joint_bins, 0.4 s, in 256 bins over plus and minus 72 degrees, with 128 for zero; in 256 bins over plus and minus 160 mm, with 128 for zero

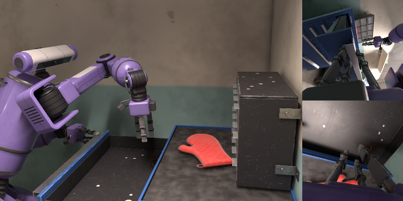R joints 142 1 104 130 -100 -88 -63, 428 -363 188, 11 3 -99, 58 81 9, 26. L joints -5 26 -9 141 94 -37 17, 341 8 79, 49 -87 1, -1 1 100, 23. Torso joints 387. Camera -146 -1411 666, 49 83 -26, 86 -51 -4

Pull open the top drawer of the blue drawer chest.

138 124 151 123 129 147 61 39 128 128 128 128 128 128 128 0 129
